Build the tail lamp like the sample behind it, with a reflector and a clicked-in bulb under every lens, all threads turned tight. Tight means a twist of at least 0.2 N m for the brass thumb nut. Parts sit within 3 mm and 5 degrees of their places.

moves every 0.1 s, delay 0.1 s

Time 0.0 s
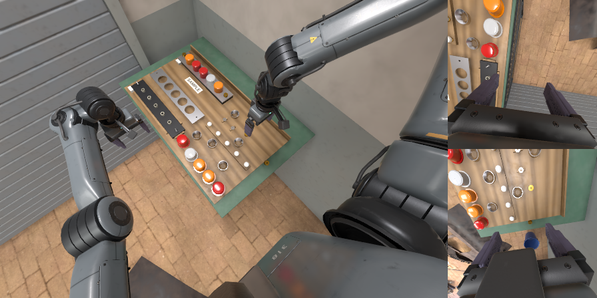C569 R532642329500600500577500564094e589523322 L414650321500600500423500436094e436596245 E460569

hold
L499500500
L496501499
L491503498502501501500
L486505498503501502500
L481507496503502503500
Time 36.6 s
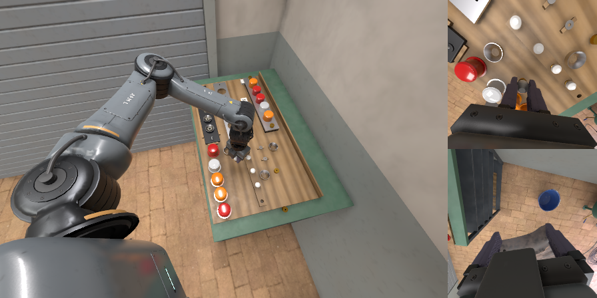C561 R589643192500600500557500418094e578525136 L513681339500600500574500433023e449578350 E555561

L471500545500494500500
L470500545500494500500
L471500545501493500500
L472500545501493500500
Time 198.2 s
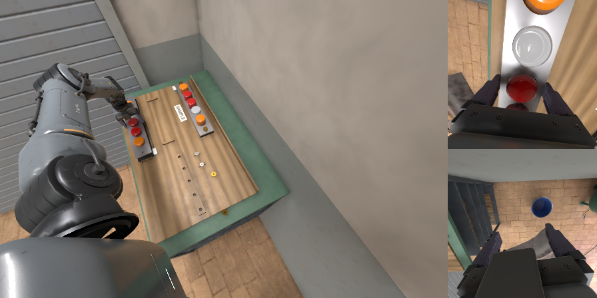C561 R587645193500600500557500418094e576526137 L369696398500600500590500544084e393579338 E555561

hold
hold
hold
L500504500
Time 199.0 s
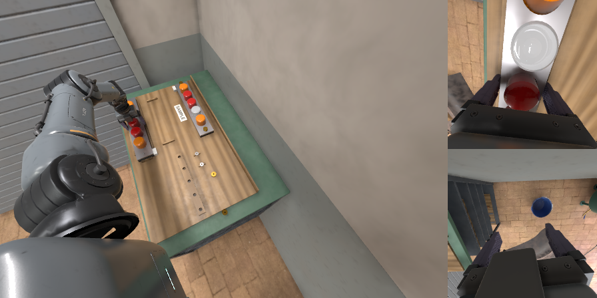C561 R587645192500600500557500418094e576526137 L369701398501600500590500544084e395584338 E555561

hold
L500501500500501500500
hold
hold
L500501500500500500510
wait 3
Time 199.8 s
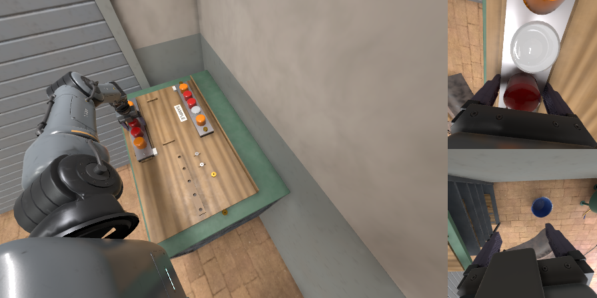C561 R587645193500600500557500418094e576526137 L369701398500600500590500544084e395585338 E555561

hold
hold
L500497500
L500485500
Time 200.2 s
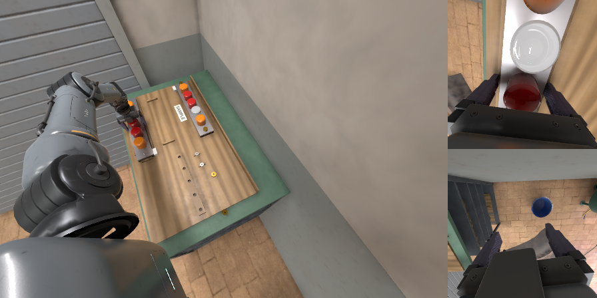C561 R587645193500600500557500418094e576526137 L369702398500600500590500544094e395585338 E555561

L500471500500500500460
L501462500500500500460
L505462498500498500460
L517476492500491500500
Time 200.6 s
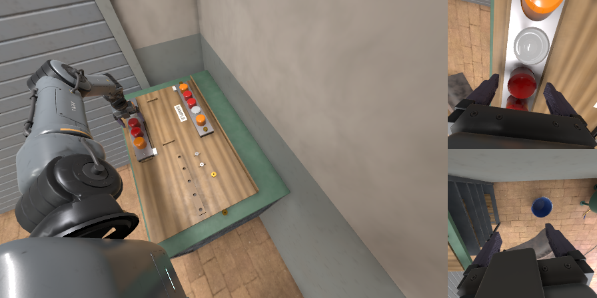C561 R587645193500600500557500418094e576526137 L369691397500600500590500544094e391574337 E555561

L529492486499485499460
L535500482499483499464
L534501483500483500500
L533500484500482500500
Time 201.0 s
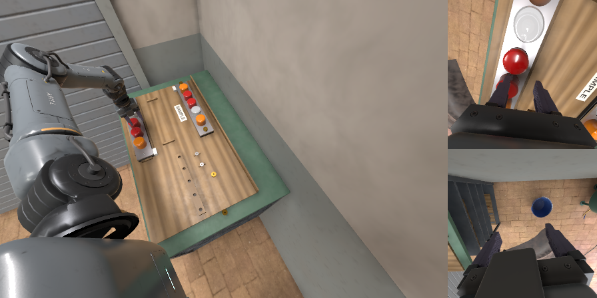C561 R587645192500600500557500418094e576526137 L380684392500600500579500561041e386564334 E555561

L534500484500482500500
L534500484500482500500
L534500483499483499500
L534500483499483499500e497503498
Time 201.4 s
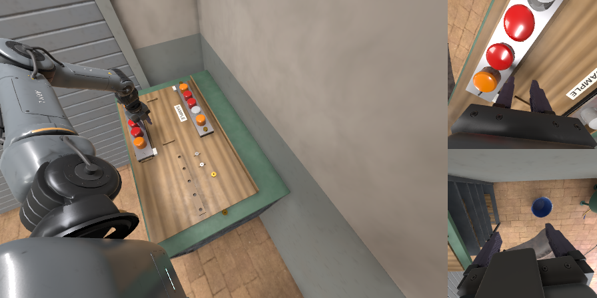C561 R587645193500600500557500418094e576526137 L395684385500600501560500580034e384561332 E555561

L534500484500482500500
L534501484500482500500
L534501484500483500500
L534500484500483500500
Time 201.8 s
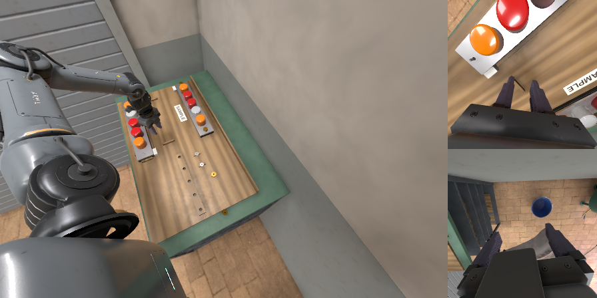C561 R587645193500600500557500418094e576526137 L410684378500600500536500593034e384562331 E555561

L534500483499482500500
L534500483499482500500
L534500484500482500500
L534500484500482500500
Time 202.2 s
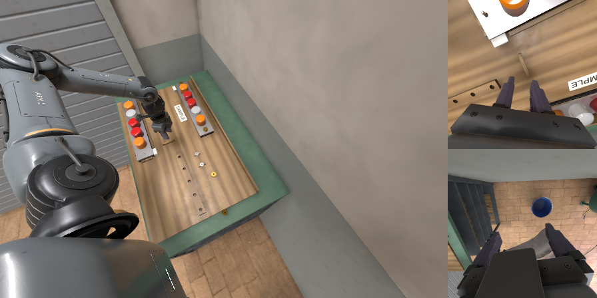C561 R587645193500600500557500418094e576526137 L426684370500600500509500600034e386564333 E555561

L534500483500483499500
L534501484500483499500
L533502484500482500500
L534504484500482500500
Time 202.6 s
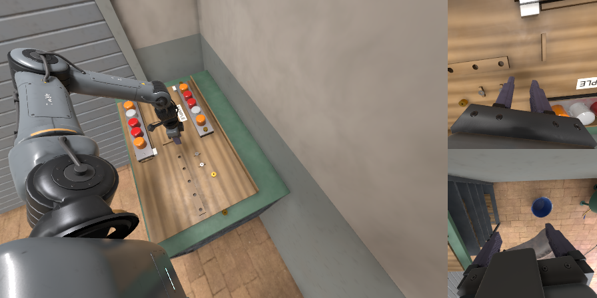C561 R587645192500600500557500418094e576526137 L441685363500600500482500598034e390568336 E555561

L533507484499483500500
L530514485499487500500
L526519488500492500500
L517521491500496500500
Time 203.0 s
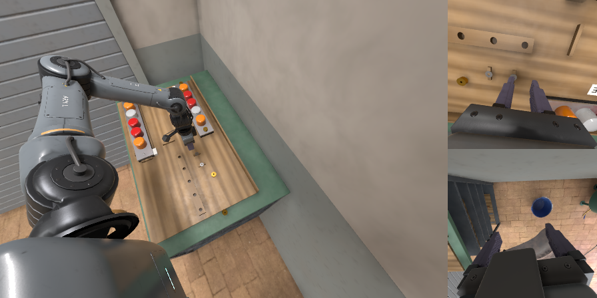C561 R587645193500600500557500418094e576526137 L455688356500600500459500591034e397576341 E555561

L508519495
L503514498
L501509500
L500505501
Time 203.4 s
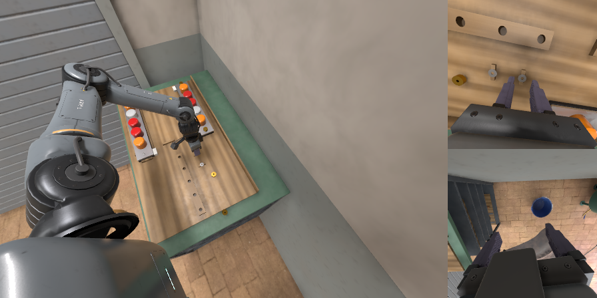C561 R587645193500600500557500418094e576526137 L460696354500600500455500589034e403582343 E555561

hold
hold
hold
hold
L500507499
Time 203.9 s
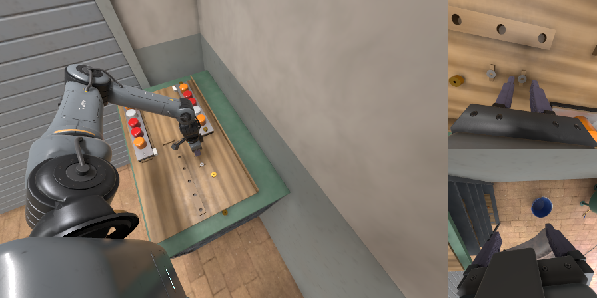C561 R587645193500600500557500418094e576526137 L461698354500600500455500590034e403582343 E555561

L500514499
L500514499
L500509501
L499505500
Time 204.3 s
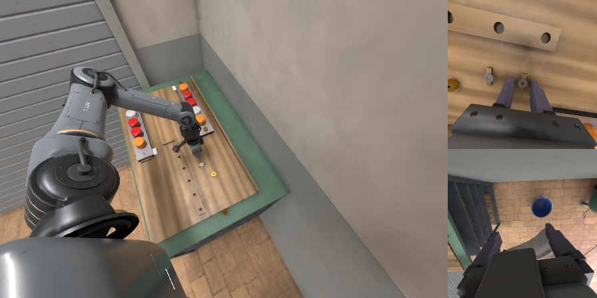C561 R587645193500600500557500418094e576526137 L460703354500600500455500590034e405584343 E555561

hold
L500500500
L501499501500500500480
hold
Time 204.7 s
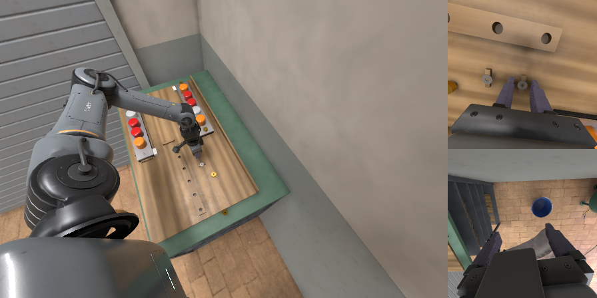C561 R587645193500600500557500418094e576526137 L460703353500600500455500590034e405585343 E555561

L500500500
hold
hold
hold
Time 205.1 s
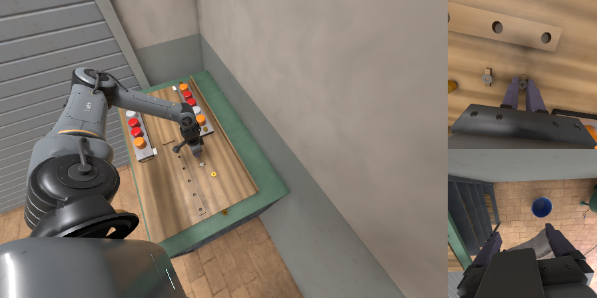C561 R587645193500600500557500418094e576526137 L460703354500600500455500590019e405585343 E555561

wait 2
L499486500
L495472500
L484465500
L473464499
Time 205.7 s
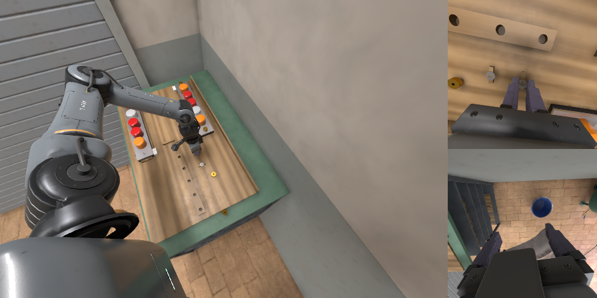C561 R587645193500600500557500418094e576526137 L459697354500600500456500590019e402582342 E555561

L462473499
L455484498
L451493498e470475480
L449498498e474477479
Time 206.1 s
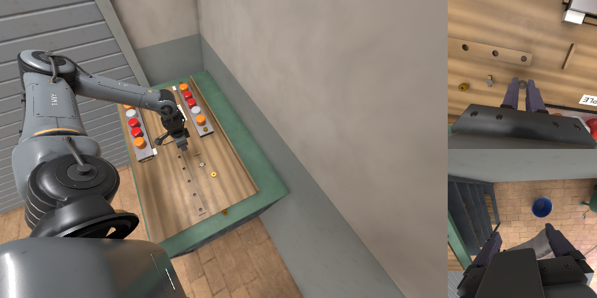C561 R587645193500600500557500418094e576526137 L444685353500600500455500590019e389568336 E555561

L450500498
L449500498
L450500499
L451500499
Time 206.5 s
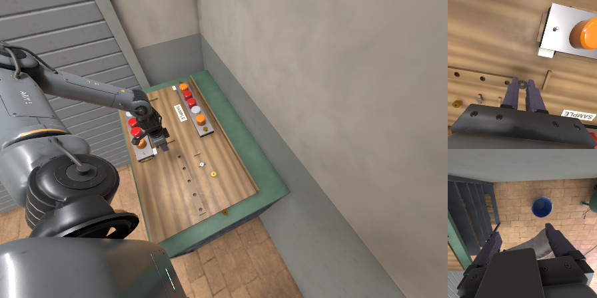C561 R587644193500600500557500418094e576526137 L421684352500600500456500590019e380557327 E555561

L455500498
L462500499
L471500499
L479499500
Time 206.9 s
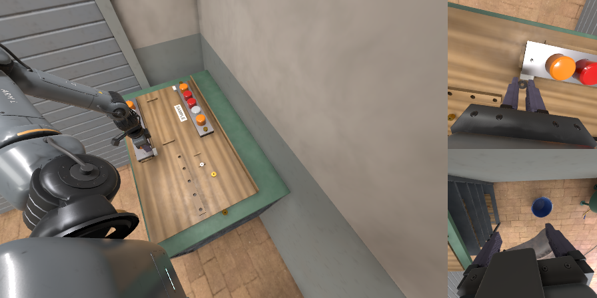C561 R587644193500600500557500418094e576526137 L401684351500600500456500590019e376550322 E555561

L486500499
L491500499
L495500500
L497500500
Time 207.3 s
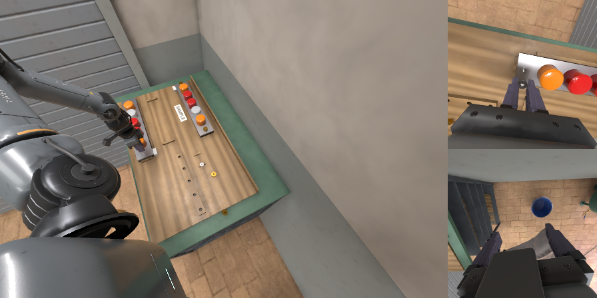C561 R587644193500600500557500418094e576526137 L394684351500600500455500590019e375548320 E555561

L498500500
hold
hold
hold
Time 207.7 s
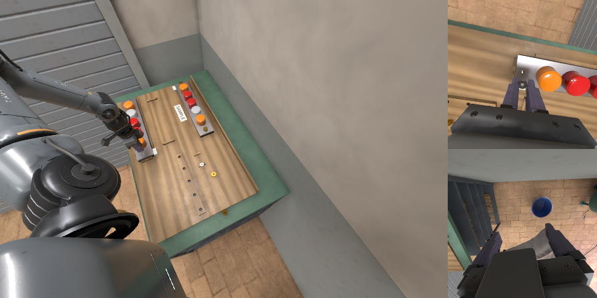C561 R587644193500600500557500418094e576526137 L393684351500600500455500590019e375548320 E555561

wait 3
L499511499
L497521498
L498520498
L499515500
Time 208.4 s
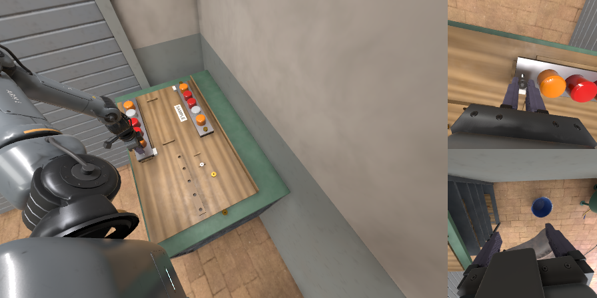C561 R587644192500600500557500418094e576526137 L393690350500600500456500590019e376551322 E555561

L500511500
L500508500
L500507500
L500507501
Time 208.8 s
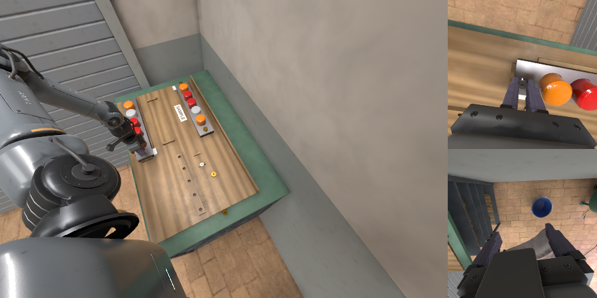C561 R587644193500600500557500418094e576526137 L392695350500600500456500590019e378555325 E555561

L500510500
L500511500
L500507500
hold
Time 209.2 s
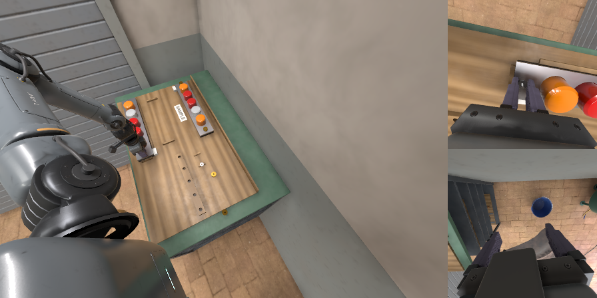C561 R587644192500600500557500418094e576526137 L392699350500600500456500590019e379558327 E555561

hold
L500500500500500500510
L500500500500500500509
hold
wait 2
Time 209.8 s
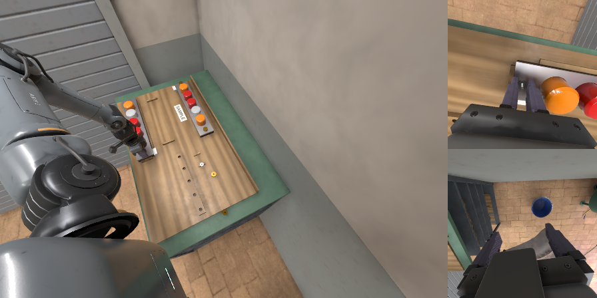C561 R587644193500600500557500418094e576526137 L392699350500600500456500590027e380558327 E555561

hold
L500498500
L503485499e492489490
L510472497500500500512e488481484
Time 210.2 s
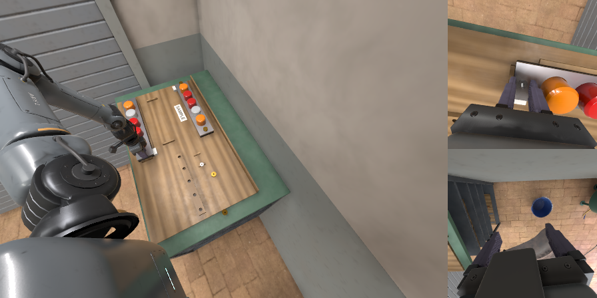C561 R587644193500600500557500418094e576526137 L392699350500600500455500590028e379558327 E555561

L523469493500502500500e491482486
L538473489500503500500e494488491
L548483486500504500500
L551493486500505500500
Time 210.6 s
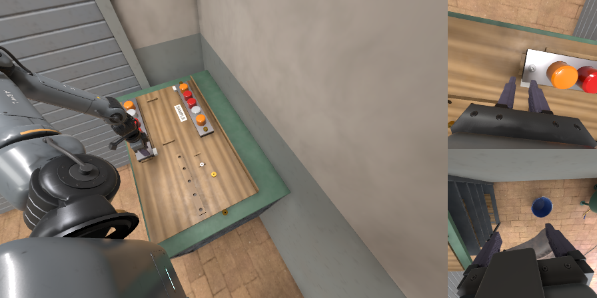C561 R587644193500600500557500418094e576526137 L402686347500600500458500591036e375551321 E555561

L553498485500505500500
L553500484500505500500
L552501484499506500500
L552500485499506500500
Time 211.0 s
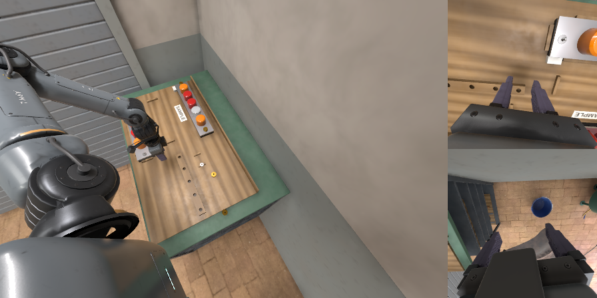C561 R587645193500600500557500418094e576526137 L426685341500600501465499594040e380557327 E555561

L553500485500505500500
L553500485500505500500
L552500485500505500500
L552501485500505500500
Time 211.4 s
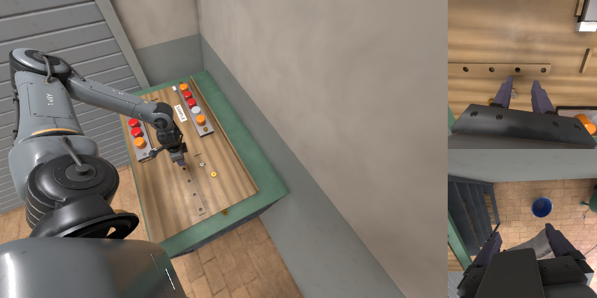C561 R587645192500600500557500418094e576526137 L449685334500600500473500596040e390570337 E555561

L552503485500506500500
L551505485500506500500
L546512487500504500500
L537520489500502500500
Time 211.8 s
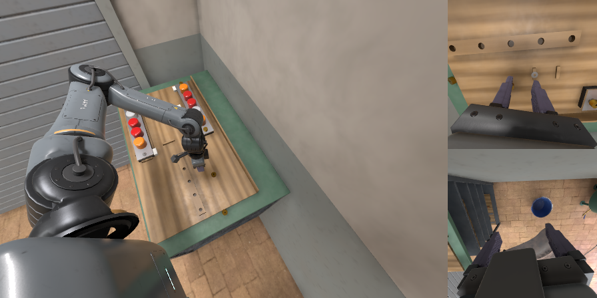C561 R587645193500600500557500418094e576526137 L472686328500600500481500598040e408584344 E555561

L524522492e528518503
L512521496500501500500
L505516500
L500511500
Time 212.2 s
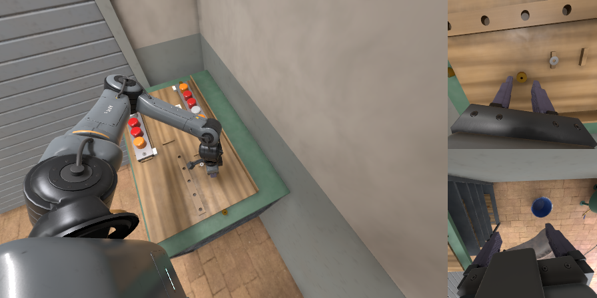C561 R587645193500600500557500418094e576526137 L484694324500600500484500599040e422593346 E555561

L500505500
hold
hold
hold
